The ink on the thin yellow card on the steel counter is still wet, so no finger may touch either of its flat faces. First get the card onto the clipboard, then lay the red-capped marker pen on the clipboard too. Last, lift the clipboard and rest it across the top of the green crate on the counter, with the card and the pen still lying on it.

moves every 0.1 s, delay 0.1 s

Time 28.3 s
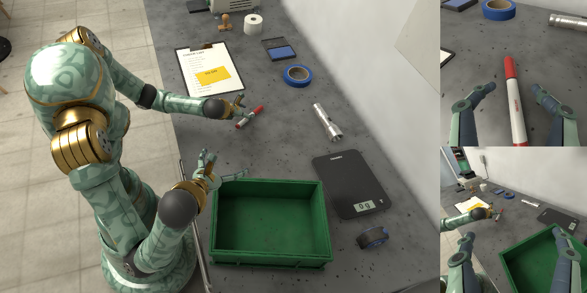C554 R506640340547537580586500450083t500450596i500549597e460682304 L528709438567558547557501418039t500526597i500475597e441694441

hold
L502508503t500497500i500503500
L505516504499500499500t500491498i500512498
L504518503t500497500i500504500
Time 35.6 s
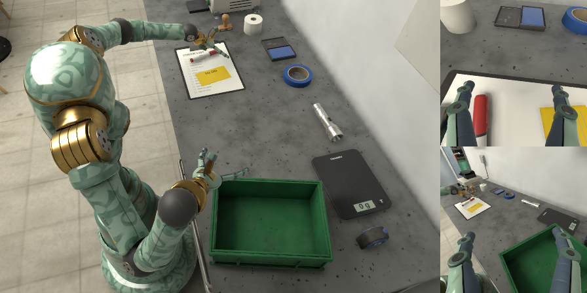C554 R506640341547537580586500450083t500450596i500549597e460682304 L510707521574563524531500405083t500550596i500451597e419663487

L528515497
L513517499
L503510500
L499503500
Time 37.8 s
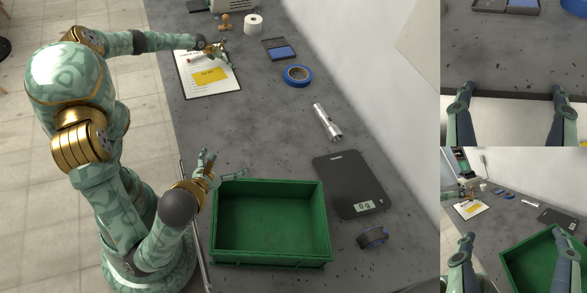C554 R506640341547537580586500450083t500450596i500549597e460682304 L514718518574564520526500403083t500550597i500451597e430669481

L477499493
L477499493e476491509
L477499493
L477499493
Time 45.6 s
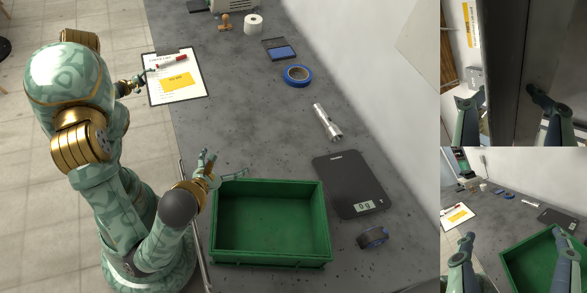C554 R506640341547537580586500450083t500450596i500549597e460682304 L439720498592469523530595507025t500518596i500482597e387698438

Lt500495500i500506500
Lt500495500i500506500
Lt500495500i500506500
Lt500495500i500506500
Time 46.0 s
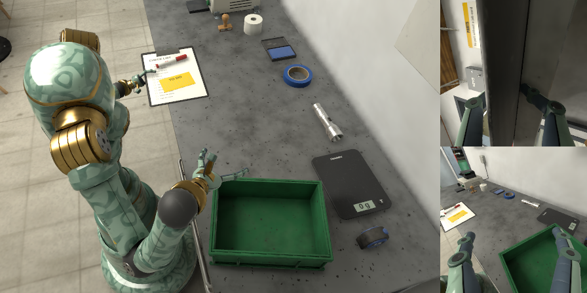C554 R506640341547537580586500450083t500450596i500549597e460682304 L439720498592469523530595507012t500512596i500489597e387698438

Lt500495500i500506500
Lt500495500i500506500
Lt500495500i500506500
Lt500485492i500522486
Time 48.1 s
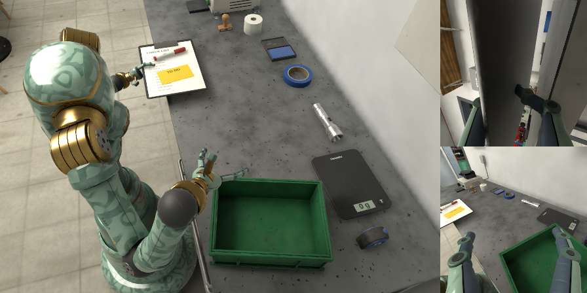C554 R506640341547537580586500450083t500450596i500549597e460682304 L439710499592468523531595508000t500505593i500497595e383696434

L507483492
L512478487500502499500
L518477481500505499500
L526477475501508499500
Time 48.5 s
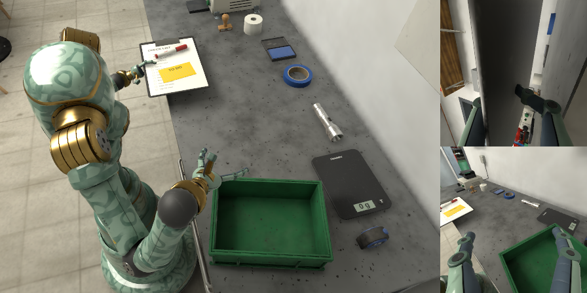C554 R506640341547537580586500450083t500450596i500549597e460682304 L442704495592467522532594508000t500505593i500497595e382696431

L532479470501510499500
L535481466500512499500
L535483464500512499500e504502496
L535485463500512500500e506503498
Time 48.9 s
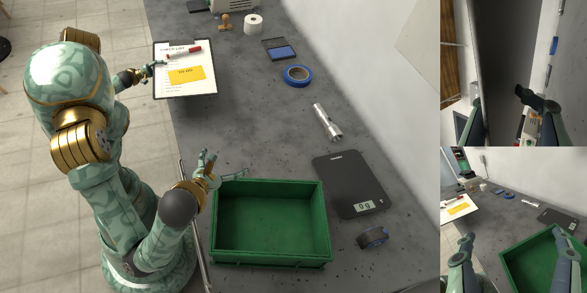C554 R506640341547537580586500450083t500450596i500549597e460682304 L456695482594466508534594503000t500505593i500497595e381696428

L535487463500512500500e507504501
L535489462501512499500e509504504
L535489461501512499500t500471473i500534446e512505505
L534491460500512499500e514505506
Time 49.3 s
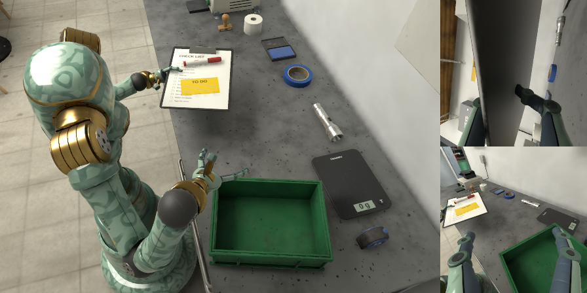C554 R506640340547537580586500450083t500450596i500549597e460682304 L471690465594466491533594498000t500505593i500497595e384697428

L533493459500513499500e517506506
L532495458500513500500e520506507
L532496458500513500500e522506507
L531497458500513499500e525506506
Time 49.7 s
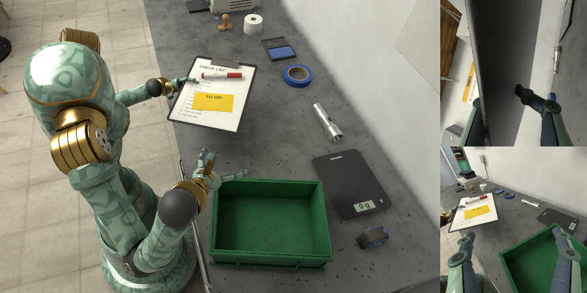C554 R506640340547537580586500450083t500450596i500549597e460682304 L487687447590467474532594491000t500505593i500497595e391700431

L529498457500514499500e528506504
L528498455500514500500e529505502
L527498454500514500500e531503500
L526499454500515500500e534502498
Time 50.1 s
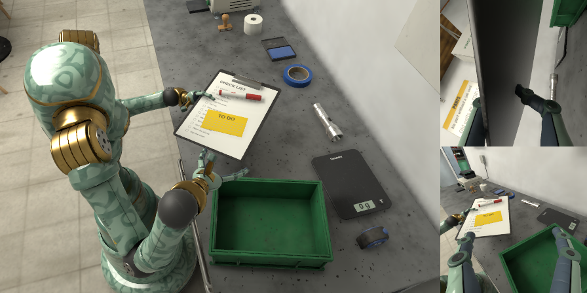C554 R506640340547537580586500450083t500450596i500549597e460682304 L500686427583467456530594485000t500505593i500497595e402702433

L525499454500515499500
L523499453500515499500
L522498452500515500500
L521499452500516500500
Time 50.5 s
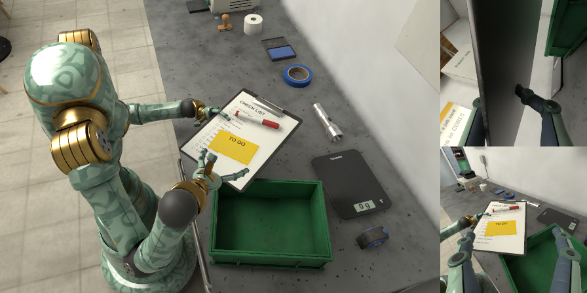C554 R506640340547537580586500450083t500450596i500549597e460682304 L511686405571467438526594479000t500505593i500497595e417702431

L519499452500516500500
L517498454500516500500e538489483
L515498458500515499500
L512499464499512499500
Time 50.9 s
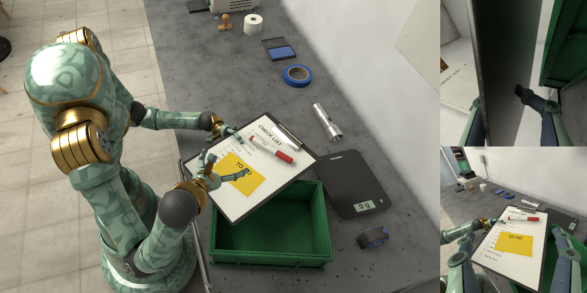C554 R506640340547537580586500450083t500450596i500549597e460682304 L520686384554468422520595474000t500505593i500497595e434699426

L510500471499510500500
L506503480500508500500
L503504488500505500500
L501502494
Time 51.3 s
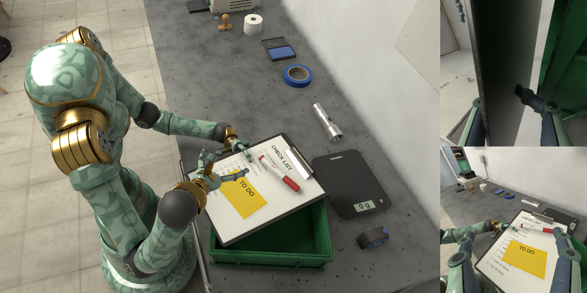C554 R506640340547537580586500450083t500450596i500549597e460682304 L524687370541468415515595471000t500505593i500497595e445693420

hold
Lt500471474i500534445
hold
L498499501
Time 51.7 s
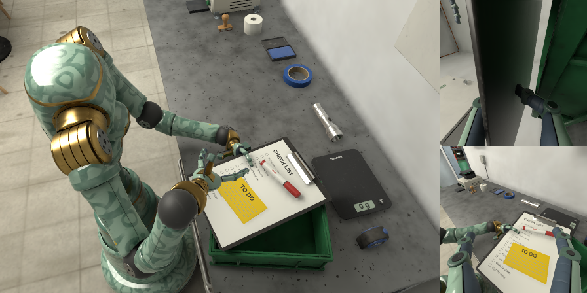C554 R506640340547537580586500450083t500450596i500549597e460682304 L525688368540468414515595471000t500505593i500497595e447692419

hold
hold
L497498502
hold
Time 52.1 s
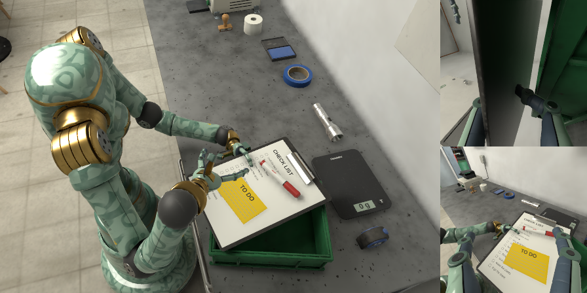C554 R506640340547537580586500450083t500450596i500549597e460682304 L525688368540468414515595471000t500505593i500497595e447692419

hold
hold
L499503500498500499500
L499508500
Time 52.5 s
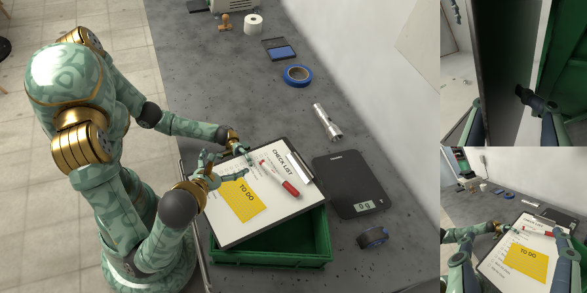C554 R506640340547537580586500450083t500450596i500549597e460682304 L525688369540468414515595471000t500505593i500497595e446692419

L499509500499500500500
L499508501500500501500
L499505501503500502500
L499502501506500503500
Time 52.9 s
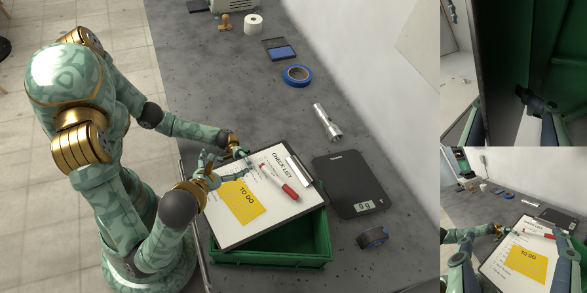C554 R506640340547537580586500450083t500450596i500549597e460682304 L525693369540467414514595471000t500505593i500497595e447692418

L498500501507500503500
L498500501506500503500t500471475i500533444
L498500501
hold
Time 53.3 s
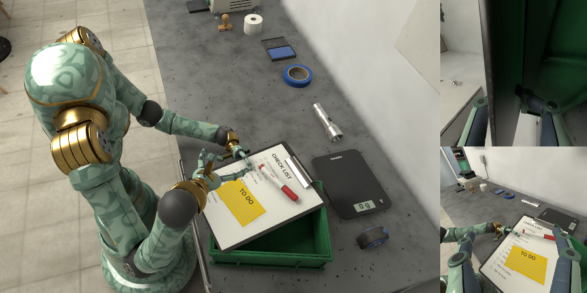C554 R506640340547537580586500450083t500450596i500549597e460682304 L525694369541478412510597480000t500505594i500497595e446693421

hold
Lt500482489i500528475
Lt500499500i500504499
Lt500502500i500498500
Lt500503500i500496500
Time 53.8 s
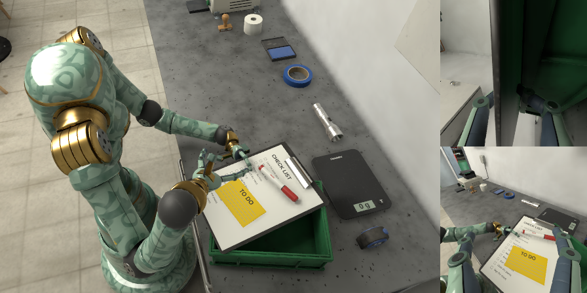C554 R506640340547537580586500450083t500450596i500549597e460682304 L525694369541478412509598480000t500508595i500497596e446693421

Lt500510500i500487500
L499499501501500500500t500514500i500485501
Lt500511501
L498499501500500500500t500504501
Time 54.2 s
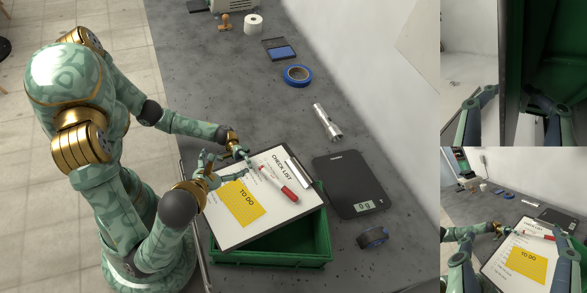C554 R506640340547537580586500450083t500450596i500549597e460682304 L525694369541479411509598481024t500520595i500485596e446693421

Lt500499501
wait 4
Li500499501
hold
hold
L497499505
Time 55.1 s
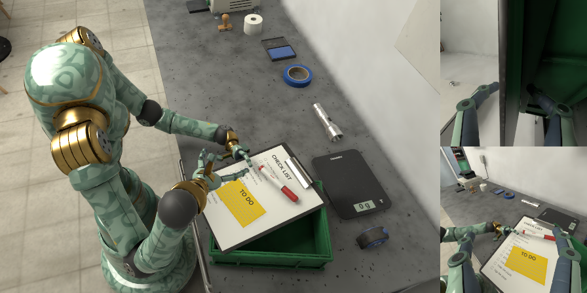C554 R506640340547537580586500450083t500450596i500549597e460682304 L525694369541479411509598481029t500520596i500480597e446693422

L493499513501500501500
L489499521502500501500
L486499526503500501500
L486497528503500501500
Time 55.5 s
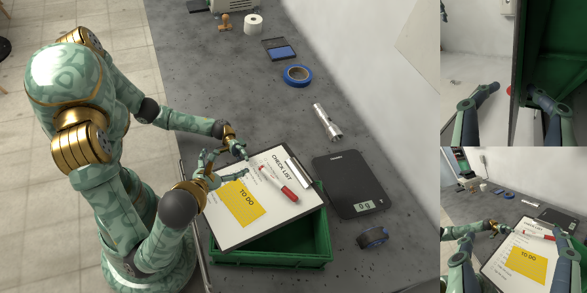C554 R506640340547537580586500450083t500450596i500549597e460682304 L522694375542481411508598483029t500520596i500480597e443695426

L487492526503500501500e488504519
L491488517502500501500
L496485504
L501488495
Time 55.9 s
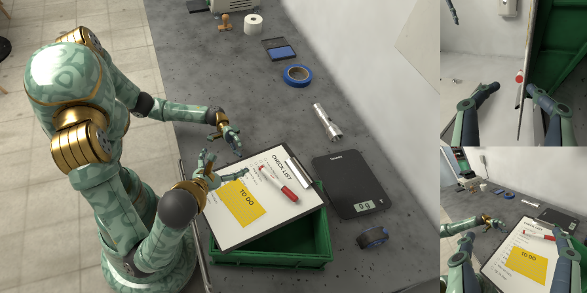C554 R506640340547537580586500450083t500450596i500549597e460682304 L518691384542485410506599487029t500520596i500480597e438697434

L504494490
L506497487
L506499485t500501500
L506499485
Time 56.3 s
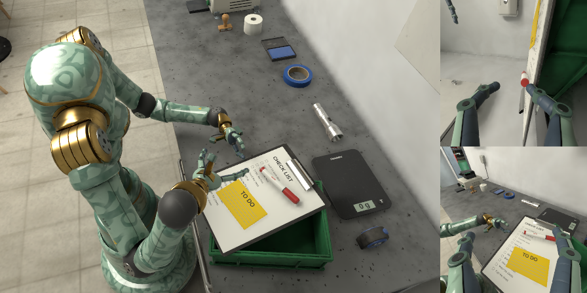C554 R506640340547537580586500450083t500450596i500549597e460682304 L520688379542485410506599487029t500519596i500480597e440696433

L506499485
L506499485t500502500
L506499485
L505499486t500503501
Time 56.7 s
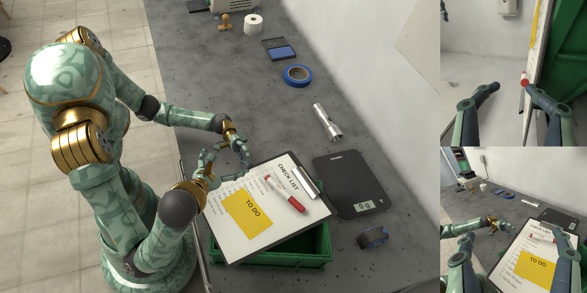C554 R506640340547537580586500450083t500450596i500549597e460682304 L523688372542485410506599487028t500519596i500480597e444694428

L504499488t500503501
L500499497
L494499511t500504501
L488497525500500501500
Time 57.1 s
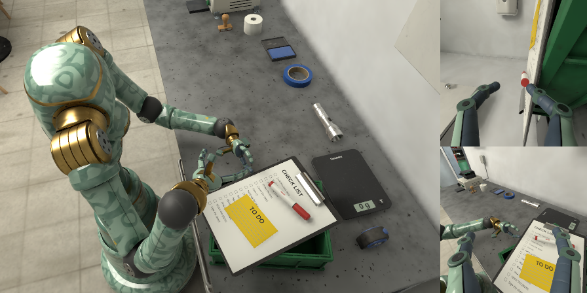C554 R506640340547537580586500450083t500450596i500549597e460682304 L525688369542485410506599487030t500521597i500480597e446693425

R498499502 L485493534501499503500t500500499
L485489540502497507500t500498499e482505531
L485485543503495510500
L485482545503494512500t500499500
